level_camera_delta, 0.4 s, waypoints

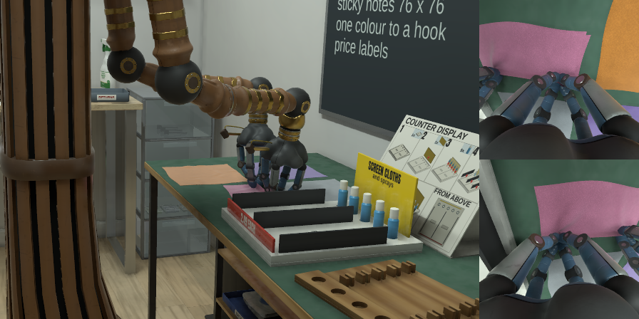R 129 525 1827, -12 98 14, 43 -8 90, 0, tips 0 -9 180, 10 0 180, -2 9 183, -14 2 179. L 71 526 1981, 0 98 -19, -91 7 40, 0, tips 0 9 180, 11 1 182, -2 -10 182, -14 -3 179. Base. Camera 548, 1 23 97, 100 -4 0

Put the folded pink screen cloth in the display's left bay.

R500497499500500500500t500524484i469500477m502462475r531497479 L500497501500500500500t500477485i465499474m502537475r531503480 B500500500
